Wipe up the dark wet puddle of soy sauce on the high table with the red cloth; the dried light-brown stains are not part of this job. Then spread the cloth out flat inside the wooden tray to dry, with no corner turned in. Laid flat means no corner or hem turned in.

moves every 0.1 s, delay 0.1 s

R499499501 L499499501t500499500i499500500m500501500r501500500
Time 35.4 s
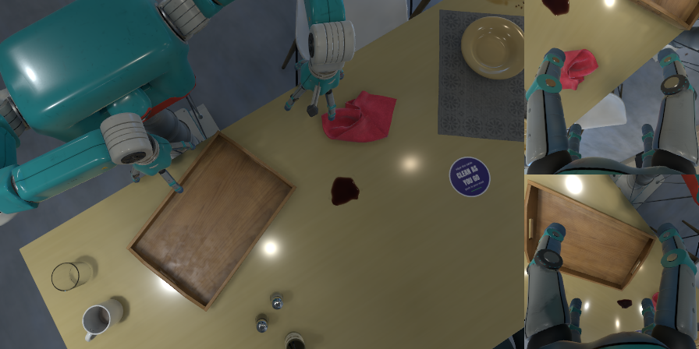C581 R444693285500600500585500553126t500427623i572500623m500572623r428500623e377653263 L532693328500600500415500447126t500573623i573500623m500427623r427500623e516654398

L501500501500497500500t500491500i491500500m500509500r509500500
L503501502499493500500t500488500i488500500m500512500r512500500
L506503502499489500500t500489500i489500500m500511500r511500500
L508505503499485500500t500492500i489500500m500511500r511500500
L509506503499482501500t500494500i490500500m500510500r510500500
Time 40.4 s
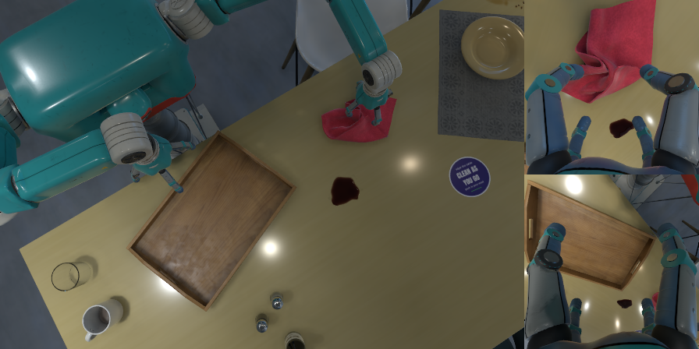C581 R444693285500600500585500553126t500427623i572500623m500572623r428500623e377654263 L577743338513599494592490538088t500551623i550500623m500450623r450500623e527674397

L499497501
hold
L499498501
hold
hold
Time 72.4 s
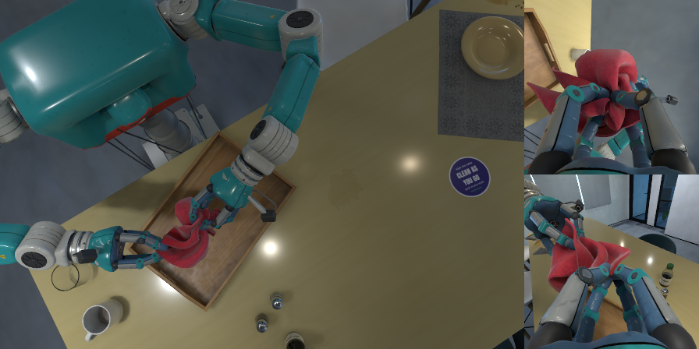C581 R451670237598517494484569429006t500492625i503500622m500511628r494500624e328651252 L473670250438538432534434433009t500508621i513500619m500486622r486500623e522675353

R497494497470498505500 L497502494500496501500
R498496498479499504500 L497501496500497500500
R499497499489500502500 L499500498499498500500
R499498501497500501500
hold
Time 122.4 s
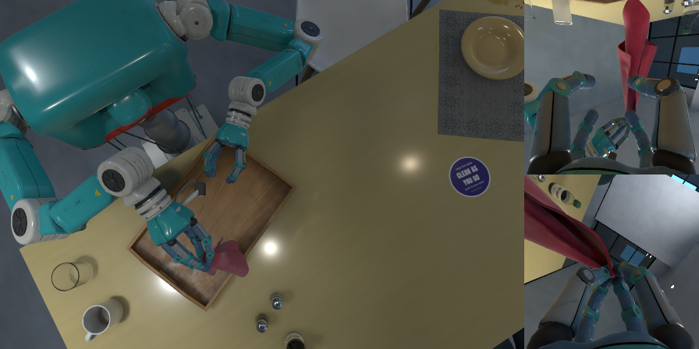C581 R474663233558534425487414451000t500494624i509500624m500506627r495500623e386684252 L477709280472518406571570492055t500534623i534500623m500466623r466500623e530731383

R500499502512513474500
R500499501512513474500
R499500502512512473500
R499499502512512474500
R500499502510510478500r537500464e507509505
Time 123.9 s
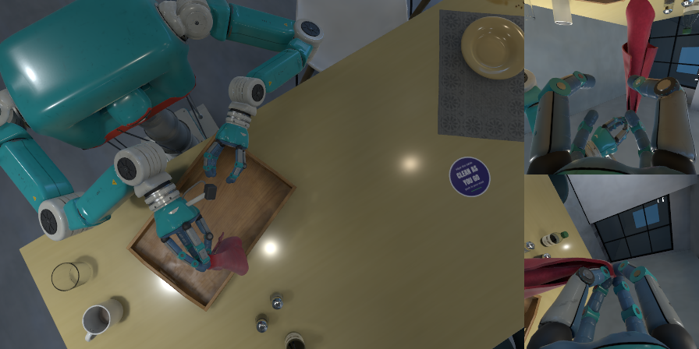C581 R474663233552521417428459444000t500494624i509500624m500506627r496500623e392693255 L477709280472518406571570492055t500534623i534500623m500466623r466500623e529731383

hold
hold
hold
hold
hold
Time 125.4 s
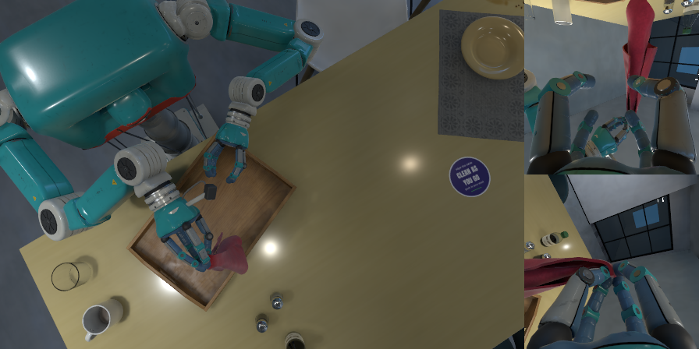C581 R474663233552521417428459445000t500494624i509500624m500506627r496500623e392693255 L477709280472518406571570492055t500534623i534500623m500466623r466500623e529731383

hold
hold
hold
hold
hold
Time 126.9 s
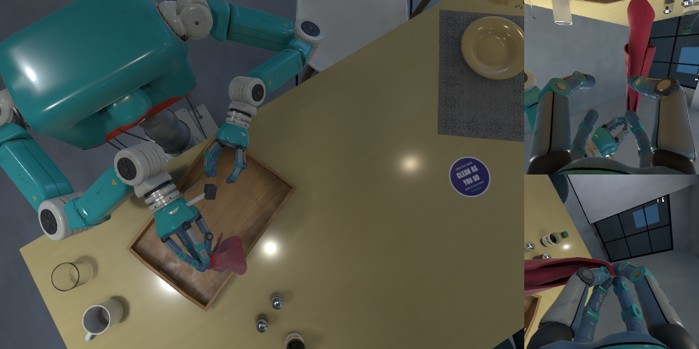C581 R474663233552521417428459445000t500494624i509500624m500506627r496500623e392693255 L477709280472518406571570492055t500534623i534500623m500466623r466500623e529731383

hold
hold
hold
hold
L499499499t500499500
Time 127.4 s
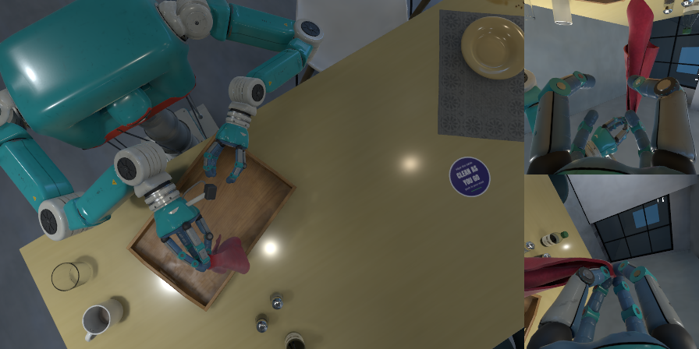C581 R474663233552521417428459445000t500494624i509500624m500506627r496500623e392693255 L477709280472518406571570492055t500534623i534500623m500466623r466500623e529731383

L499499491501499499500t500495500i495500500m500505500r504500500
L500500481502498499500
R499499500 L500501470504498499500t500495500m500505500
L501501463504497499500i496500500m500504500r504500500
L501501460504496499500t500497499i496500499m500504499r504500499
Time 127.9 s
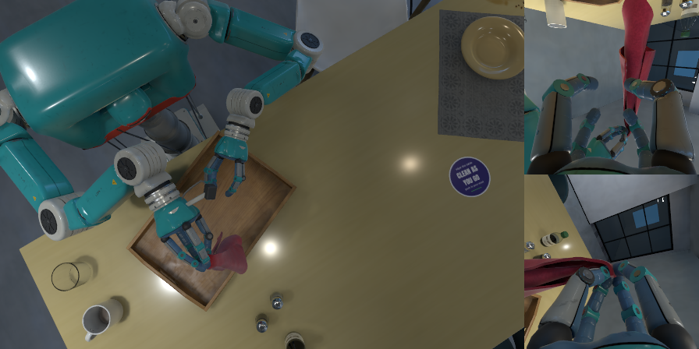C581 R474663233552521417428459445000t500494624i509500624m500506627r496500623e392693255 L477710268476523406572569498044t500528623i529500623m500471623r470500623e528730370

L500501462505497499500t500492497i488500496m500512496r512500497
L500500468504498499500t500498500i498500500m500502500r501500500
L500500477503498499500t500502501i502500501m500497501r498500501
L500500488r496500502
Li503500501
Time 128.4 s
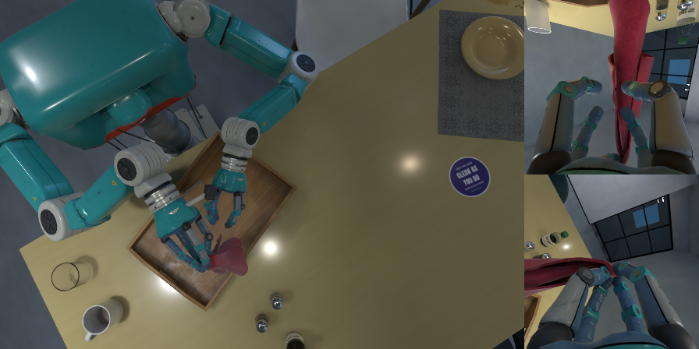C581 R474663233552521417428459445000t500494624i509500624m500506627r496500623e392693255 L477711252480529406573568505040t500526623i526500622m500474623r473500622e524728356

hold
Lt500501500
hold
hold
hold
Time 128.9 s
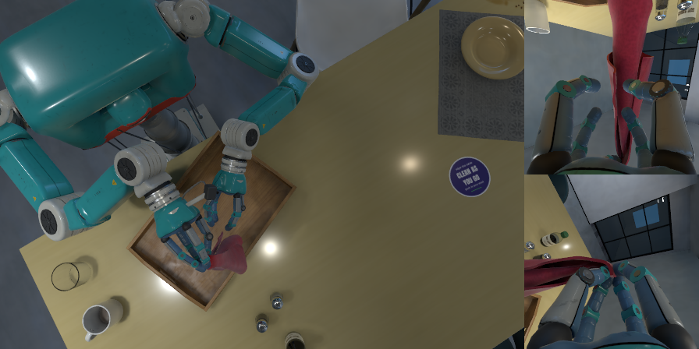C581 R474663233552521417428459444000t500494624i509500624m500506627r496500623e392693255 L477711252480529406573568505042t500528623i527500623m500472623r472500623e524728356

hold
hold
hold
hold
hold
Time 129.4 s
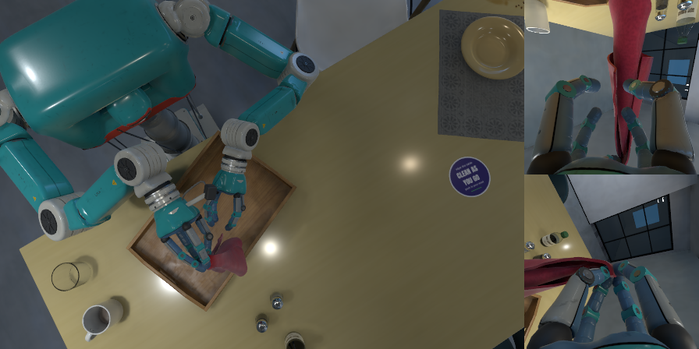C581 R474663233552521417428459445000t500494624i509500624m500506627r496500623e392693255 L477711253480529406573568505042t500528623i527500623m500472623r472500623e524728356

hold
hold
hold
hold
hold
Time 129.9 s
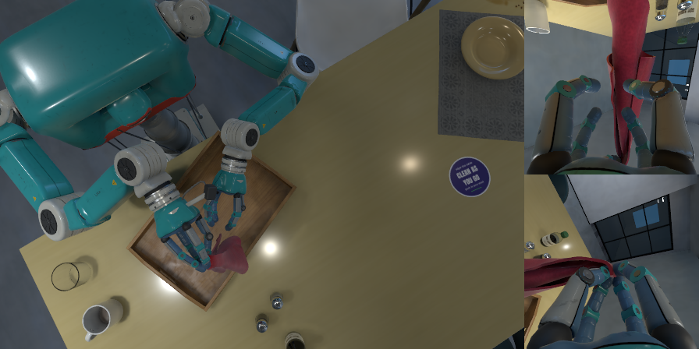C581 R474663233552521417428459445000t500494624i509500624m500506627r496500623e392693255 L477711253480529406573568505042t500528623i527500623m500472623r472500623e524728356

hold
hold
hold
hold
hold
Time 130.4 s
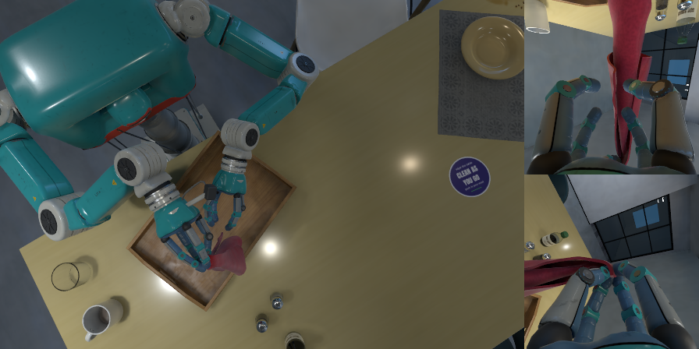C581 R474663233552521417428459445000t500494624i509500624m500506627r496500623e392693255 L477711253480529406573568505042t500528623i527500623m500472623r472500623e524728356

hold
hold
hold
hold
hold
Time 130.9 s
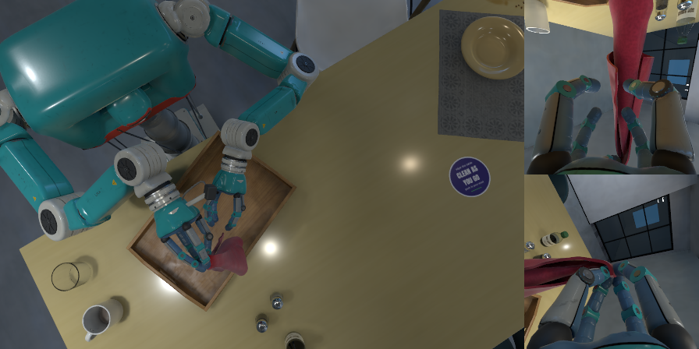C581 R474663233552521417428459445000t500494624i509500624m500506627r496500623e392693255 L477711253480529406573568505042t500528623i527500623m500472623r472500623e524728356

hold
hold
hold
hold
hold
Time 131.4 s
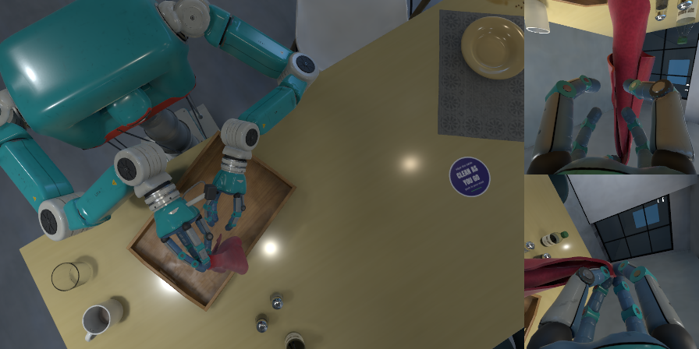C581 R474663233552521417428459445000t500494624i509500624m500506627r496500623e392693255 L477711253480529406573568505042t500528623i527500623m500472623r472500623e524728356

hold
hold
hold
L498503491t500499500i499500500m500501500r501500500
L496507482t500496500i496500500m500504500r505500500
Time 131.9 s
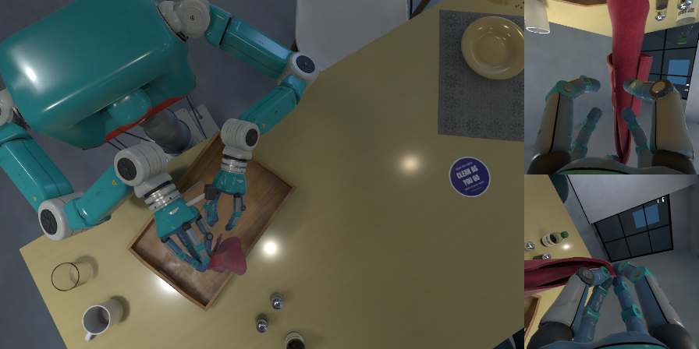C581 R474663233552521417428459445000t500494624i509500624m500506627r496500623e392693255 L477712251480529406573568505042t500528623i527500623m500472623r473500623e524728355

L494507478
L495505480t500496500i496500500m500504500r505500500
L496503487t500496500i496500500m500504500r505500500
L498501494t500496500i496500500m500504500r505500500
L499499498t500496500i496500500m500504500r505500500
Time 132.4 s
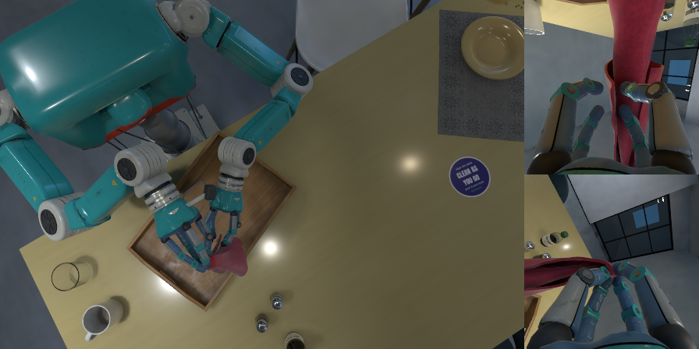C581 R474663233552521417428459445000t500494624i509500624m500506627r496500623e392693255 L475715242480529406573568505030t500521623i521500623m500478623r480500623e520729348

Lt500496500i495500500m500504500r505500500
Lt500496500i495500500m500504500r505500500
Lt500496500i495500500m500504500r505500500
Lt500496500i495500500m500504500r505500500
Lt500496500i495500500m500504500r505500500
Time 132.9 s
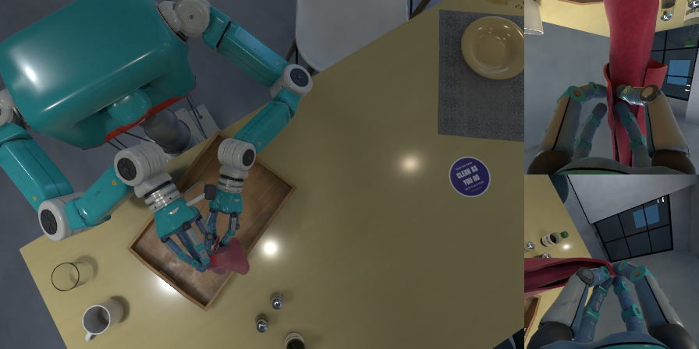C581 R474663233552521417428459445000t500494624i509500624m500506627r496500623e392693255 L475715242480529406573568505018t500515623i515500623m500483623r486500623e520729348

Lt500496500i495500500m500504500r506500500
Lt500496500i495500500m500505500r506500500
Lt500495500i495500500m500505500r506500500
Lt500495500i494500500m500505500r506500499
Lt500494499i493500499m500506499r508500501
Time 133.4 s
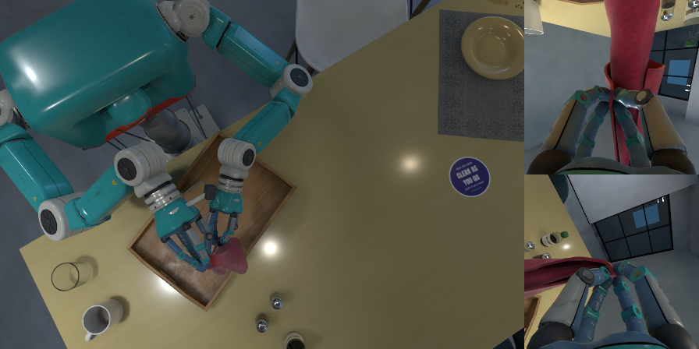C581 R474663233552521417428459445000t500494624i509500624m500506627r496500623e392693255 L475715242480529406573568505009t500510624i510500624m500488624r492500625e520729348

Lt500493499i492500500m500507499r509500500
Lt500493499m500508499r509500499
Lt500497498i496500497m500509498
Lt500494497i493500496m500510498r508500497
Lt500483490i474500487m500522486r526500486
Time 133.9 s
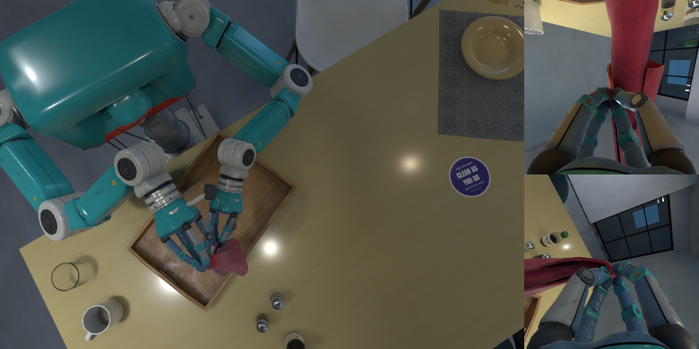C581 R474663233552521417428459444000t500494624i509500624m500506627r496500623e392693255 L475715242480529406573568505007t500509625i509500626m500489627r493500628e520729348

Lt500474482i461500473m500535471r541500470
Lt500468475i453500459m500541458r549500455
Lm500541460
hold
Lt500472477i454500457
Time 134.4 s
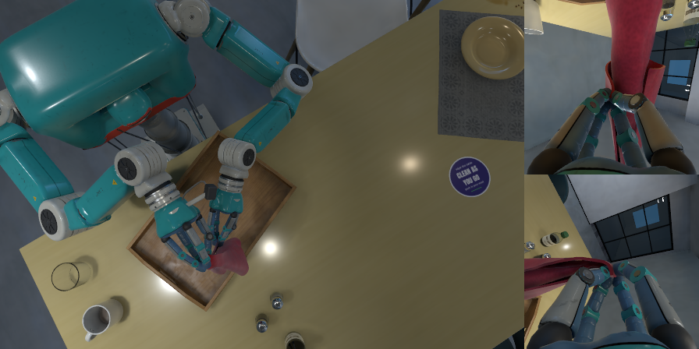C581 R474663233552521417428459444000t500494624i509500624m500506627r496500623e392693255 L475715242480529406573568505001t500505623i507500627m500490626r495500628e520729348

hold
hold
hold
hold
hold
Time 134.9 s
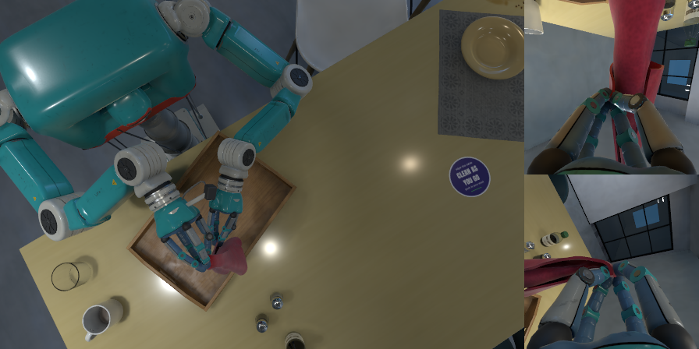C581 R474663233552521417428459444000t500494624i509500624m500506627r496500623e392693255 L475715242480529406573568505001t500505623i507500627m500490626r495500628e520729348

hold
hold
hold
hold
hold
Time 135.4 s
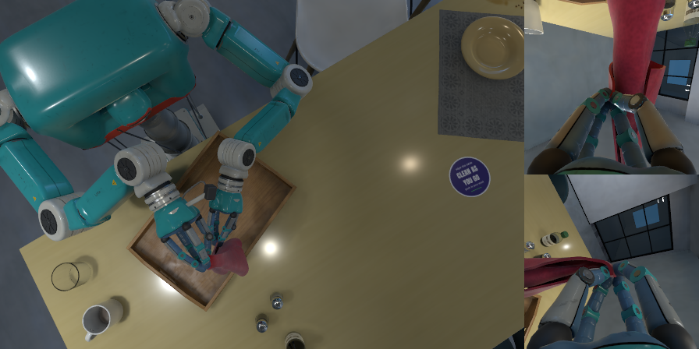C581 R474663233552521417428459444000t500494624i509500624m500506627r496500623e392693255 L475715242480529406573568505001t500505623i507500627m500490626r495500628e520729348

hold
hold
hold
hold
hold
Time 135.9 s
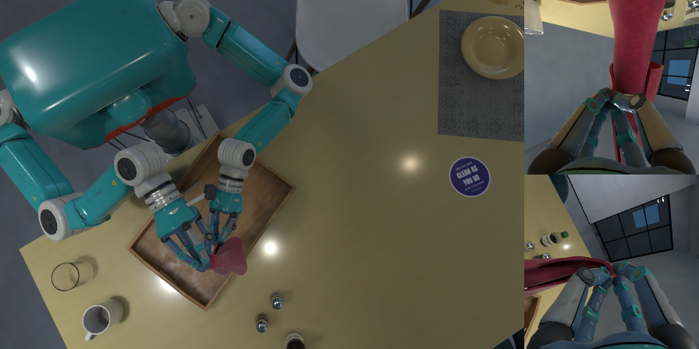C581 R474663233552521417428459444000t500494624i509500624m500506627r496500623e392693255 L475715242480529406573568505001t500505623i507500627m500490626r495500628e520729348

R499493501e500494500 L499494501e500495500
R499485501e500486500 L499486501e500486500
R499477502e500480501 L499477501e501478500
R499473502e501477502 L499473502e501475499
R499476502e501479501 L500476501e501477500
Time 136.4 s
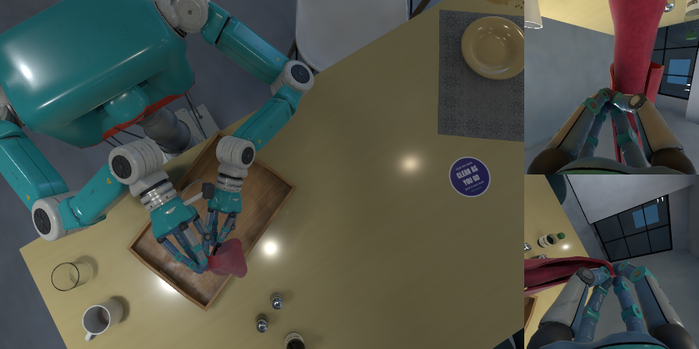C581 R474655233552521417428459445000t500494624i509500624m500506627r496500623e392685256 L475707242480529406573568505001t500505623i507500627m500490626r495500628e520721348

R499478501e500480500 L500478501e500478500
R500478501e500480500 L500479501e500479501
R499476501e500478500 L499477501e500477501
R499477502e500478500 L499477501e501477501
R499481501e499481499 L499481501e500480501
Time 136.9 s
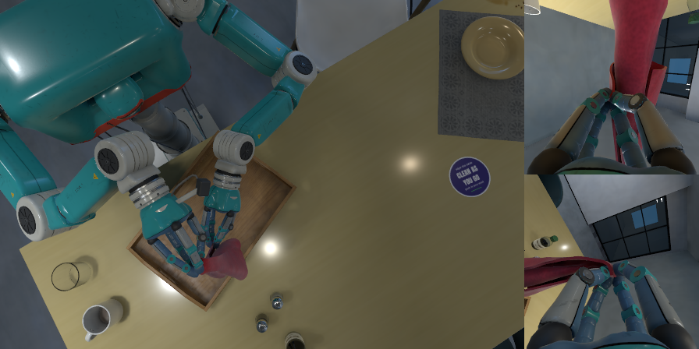C581 R474643233552521417428459444000t500494624i509500624m500506627r496500623e392674256 L475695242480529406573568505001t500505623i507500627m500490626r495500628e520708348

R499488501e499488499 L500489501e500487502
hold
hold
L499498501
hold
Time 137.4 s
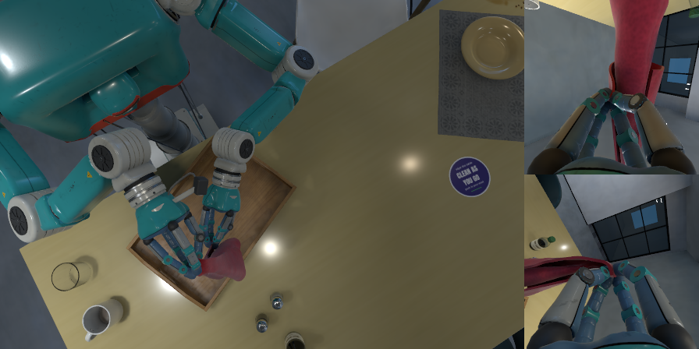C581 R474641233552521417428459445000t500494624i509500624m500506627r496500623e392671255 L475693242480529406573568505001t500505623i507500627m500490626r495500628e520705348

hold
R499498501
hold
hold
hold
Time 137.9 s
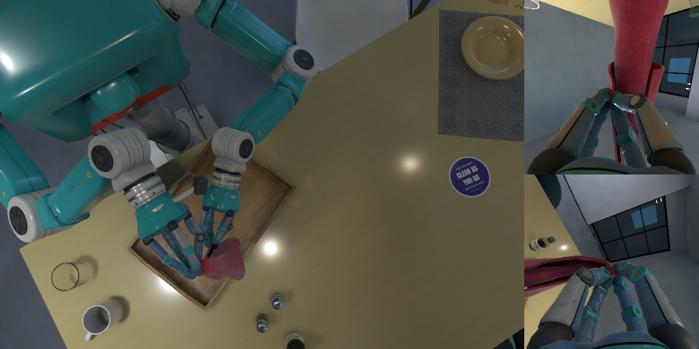C581 R474641233552521417428459444000t500494624i509500624m500506627r496500623e392671255 L475693242480529406573568505001t500505623i507500627m500490626r495500628e520705348

hold
hold
R502503496504499495500 L502499505500498494500
R504508490509498490500 L504501509500497488500
R507513484514497486500 L506502513501496482500
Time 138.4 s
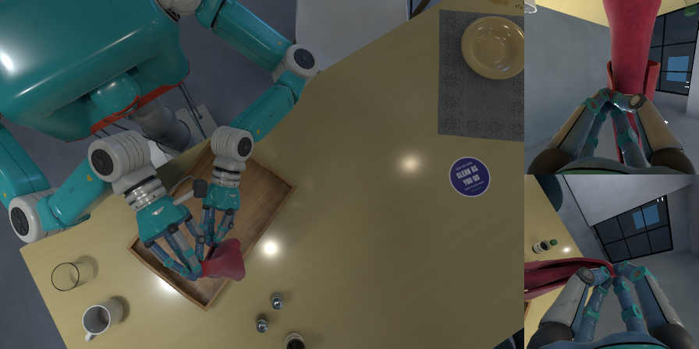C581 R475643231554523419426468441000t500494624i509500624m500506627r496500623e391674255 L476693243485531406579561507001t500505623i507500627m500490626r495500628e521704349

R508516481517496482500 L509502515501495478500
R508519479519496481500 L511501516502494476500
R507522479520497482500 L512501515503495476500
R506524480522497483500e494524497 L514502513504495476500
R504526481522497483500 L516502512505495476500
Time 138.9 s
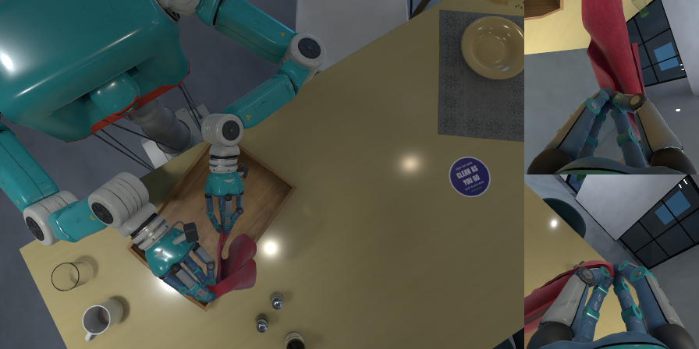C581 R480654220568529433427516433000t500494624i509500624m500506627r496500623e390687253 L484695251508536407596522517001t500504623i507500627m500490626r495500628e525696352

R502528483522497484500 L518501511507495477500
R500531486523498486500 L519501509508496478500
R498533487524498487500 L522500507509496478500
R497535489524498488500i460500463 L524501505510496478500
R496539491525499489500 L525501503511497479500
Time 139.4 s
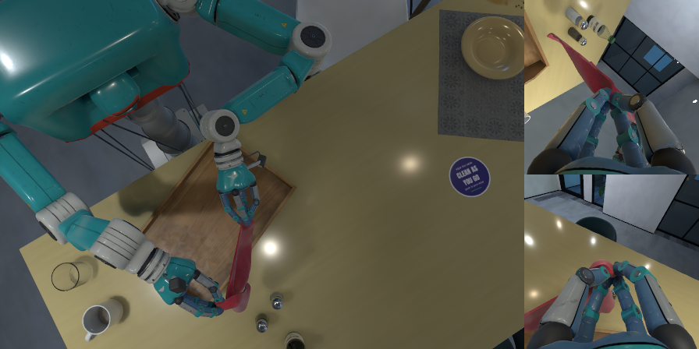C581 R480673212579535451440561448000t500494624i509500624m500506627r496500622e387702254 L496696255531542415594477524001t500504623i508500627m500490626r495500628e527686353

R497540493526500490500e493525505 L525502500512497480500
R497541495526500492500 L525502498514497480500
R497540497524500493500 L523501497514497482500
R498534499520500494500 L518500497512498485500
R498525500515500496500 L514500498508499489500r548500456
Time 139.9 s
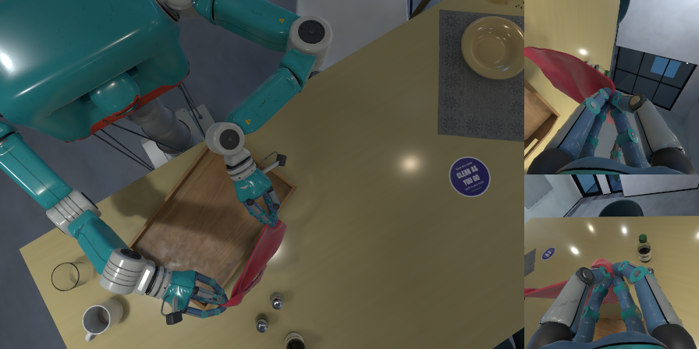C581 R479694209586541468452586481000t500494624i509500624m500506627r496500622e384715258 L509698254550547427579442518000t500504623i508500627m500490625r495500627e526678350

R498512500508500498500 L507500500504499494500
R498503500
hold
hold
L500498502
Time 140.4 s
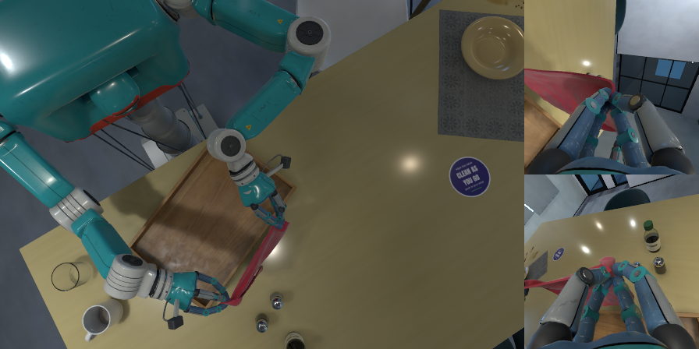C581 R479698209587541472454588488000t500494624i509500624m500506627r496500622e384717259 L511698253553546429576437516000t500504623i508500627m500490625r495500627e525677349

hold
hold
hold
hold
hold
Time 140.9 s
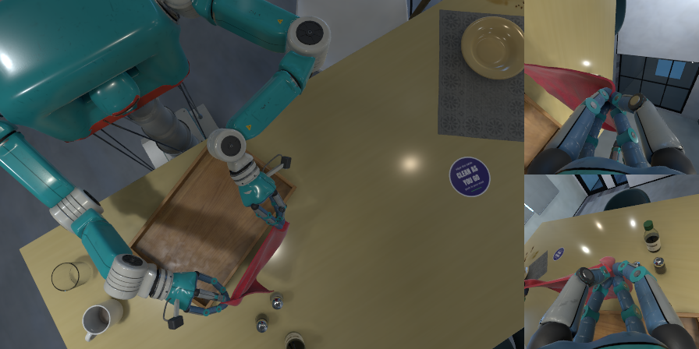C581 R479698209587541472454588488000t500494624i509500624m500506627r496500622e384717259 L511698253553546429576437516000t500504623i508500627m500490625r495500627e525677349

hold
hold
hold
hold
hold
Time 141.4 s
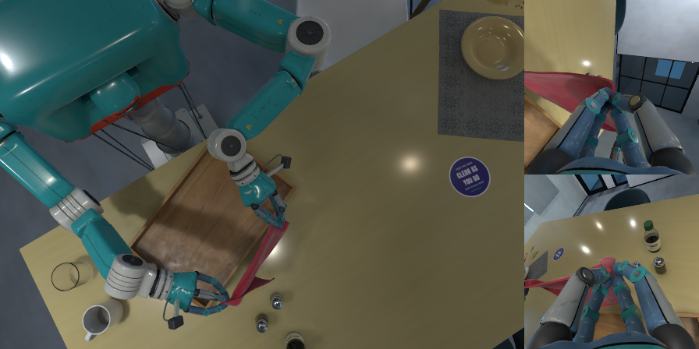C581 R479698209587541472454588488000t500494624i509500624m500506627r496500622e384717259 L511698253553546429576437516000t500504623i508500627m500490625r495500627e525677349

hold
hold
hold
hold
hold
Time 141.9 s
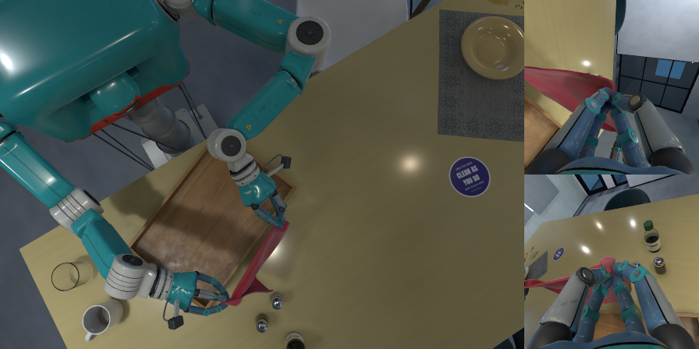C581 R479698209587541472454588488000t500494624i509500624m500506627r496500622e384717259 L511698253553546429576437516000t500504623i508500627m500490625r495500627e525677349

hold
hold
hold
hold
hold
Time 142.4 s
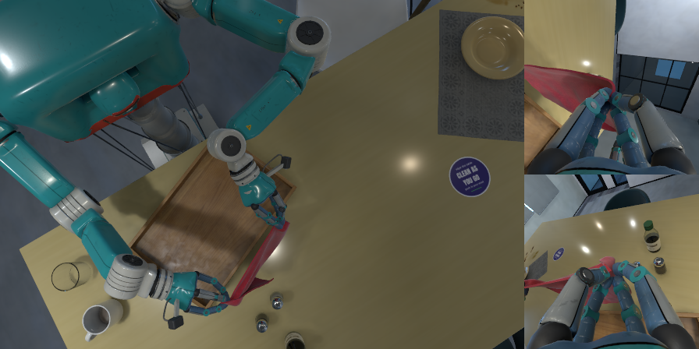C581 R479698209587541472454588488000t500494624i509500624m500506627r496500622e384717259 L511698253553546429576437516000t500504623i508500627m500490625r495500627e525677349

hold
hold
hold
hold
hold
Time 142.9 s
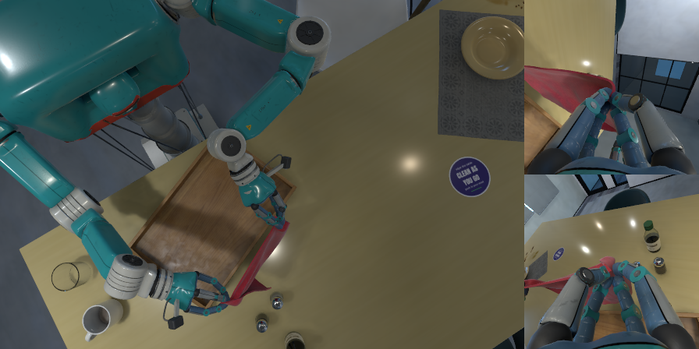C581 R479698209587541472454588488000t500494624i509500624m500506627r496500622e384717259 L511698253553546429576437516000t500504623i508500627m500490625r495500627e525677349

hold
hold
hold
hold
hold
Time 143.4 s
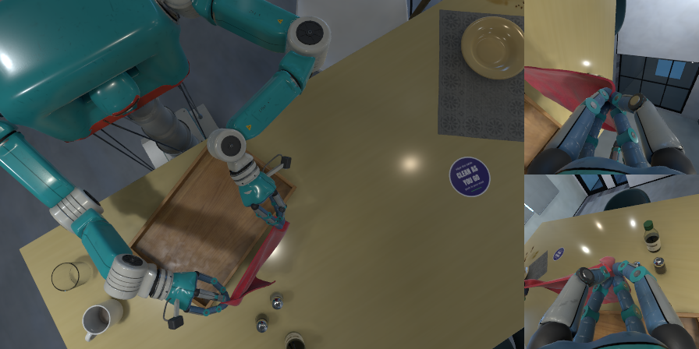C581 R479698209587541472454588488000t500494624i509500624m500506627r496500622e384717259 L511698253553546429576437516000t500504623i508500627m500490625r495500627e525677349

hold
hold
hold
hold
hold
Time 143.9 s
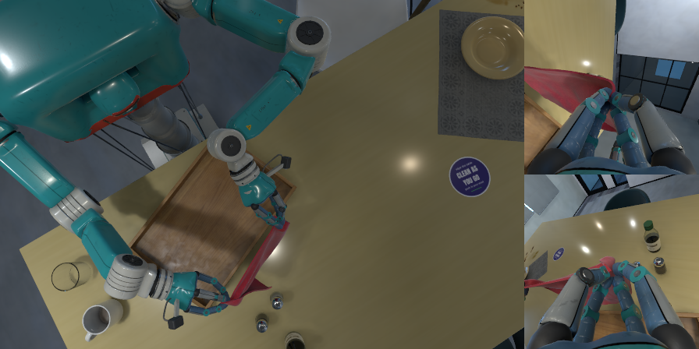C581 R479698209587541472454588488000t500494624i509500624m500506627r496500622e384717259 L511698253553546429576437516000t500504623i508500627m500490625r495500627e525677349

hold
hold
hold
hold
hold
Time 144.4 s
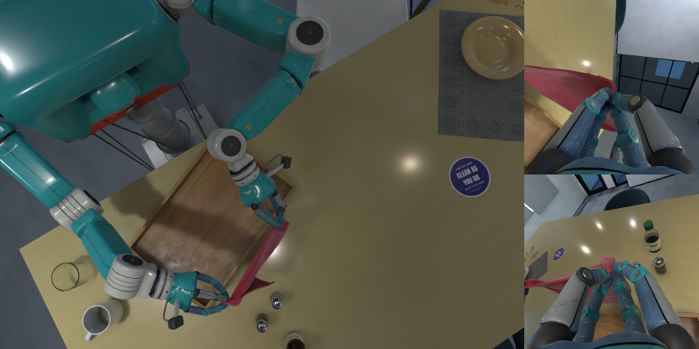C581 R479698209587541472454588488000t500494624i509500624m500506627r496500622e384717259 L511698253553546429576437516000t500504623i508500627m500490625r495500627e525677349

hold
R498497500503502503500 L498498502500500501500
R497497501507503505500 L497499503501499501500
R496497502510505507500 L497499503501499501500
R496498502513506509500 L496499504501499502500
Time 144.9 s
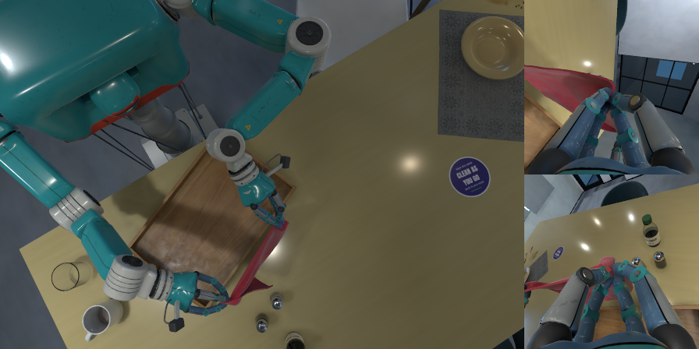C581 R478698210583549473449586498000t500494624i509500624m500506627r496500622e386713259 L511698254554548430576437516000t500504623i508500627m500490625r495500627e525677349

R496497502514506510500 L495499504
R496497503514506510500e514478502 L495499504501500501500
R496498503514506510500e516478505 L496500504501499502500
R496498503515506510500e516475505 L496499504501499502500
R496498502515506510500 L495499504501499502500
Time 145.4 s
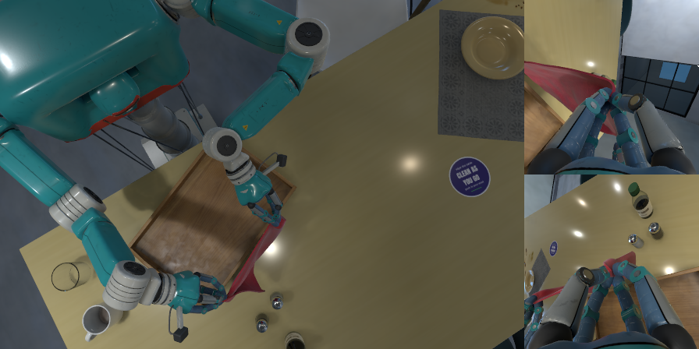C581 R477699211571568482437572527000t500494624i509500624m500506627r496500623e393702260 L509699255553551432578439515000t500504623i508500627m500490625r495500627e524677348

R496498503514506510500 L495499503501499502500
R495497502511505508500 L496499503501499501500
R496497502508504506500 L497498503501499501500
R498498501505502503500
R499498501
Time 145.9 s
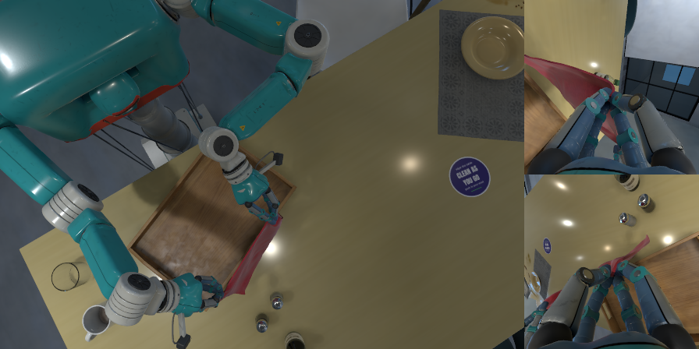C581 R475699212561579491431558545000t500494624i509500624m500506627r496500623e395691260 L507699256553553434579440515000t500504623i508500628m500490626r495500627e524676347

hold
hold
hold
hold
hold
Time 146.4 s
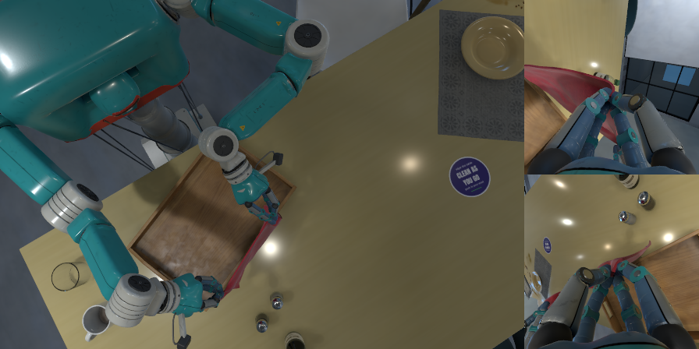C581 R475699212561579491431557545000t500494624i509500624m500506627r496500623e395691260 L507699256553553434579440515000t500504623i508500628m500490626r495500627e524676347

hold
hold
hold
hold
hold
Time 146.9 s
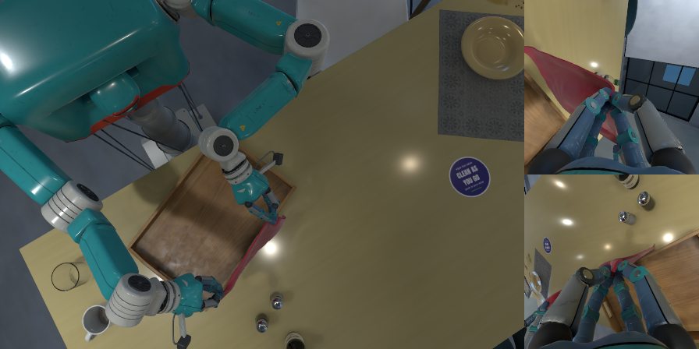C581 R475699212561579491431557545000t500494624i509500624m500506627r496500623e395691260 L507699256553553434579440515000t500504623i508500628m500490626r495500627e524677347

hold
hold
hold
hold
hold
